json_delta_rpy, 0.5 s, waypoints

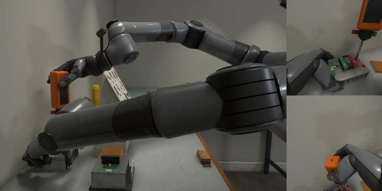R 751 57 1081, 52 64 -57, 79 -62 2, 35, tips 17 17 124, 26 69 125, 6 69 124, -15 69 121. L 736 132 876, 6 -57 -82, -99 -11 1, 70, tips 16 -3 124, 28 -91 125, 6 -89 124, -14 -43 57. Base. Camera 418 770 1160, 11 -98 -15, -99 -11 1

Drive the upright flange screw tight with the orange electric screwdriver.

{"right": {"position": {"x": 1.6, "y": -0.4, "z": -6.1}, "rotation": {"roll": -0.3, "pitch": 0.3, "yaw": -0.2}, "grip": 0.22, "thumb": {"thumb_x": 0.2, "thumb_y": 39.0, "thumb_z": -13.0}, "index": {"index_x": -2.0, "index_y": -22.0, "index_z": -7.2}, "middle": {"middle_x": 0.0, "middle_y": -13.9, "middle_z": -5.7}, "ring": {"ring_x": 0.0, "ring_y": -5.7, "ring_z": -1.8}}, "left": {"position": {"x": 1.4, "y": 0.0, "z": -1.3}, "rotation": {"roll": 0.0, "pitch": 0.1, "yaw": 0.1}, "grip": 0.56, "thumb": {"thumb_x": 3.1, "thumb_y": -39.1, "thumb_z": -5.0}, "index": {"index_x": -0.9, "index_y": 19.0, "index_z": -0.6}, "middle": {"middle_x": 0.0, "middle_y": 20.4, "middle_z": -3.8}, "ring": {"ring_x": 0.1, "ring_y": 0.4, "ring_z": 0.0}}}
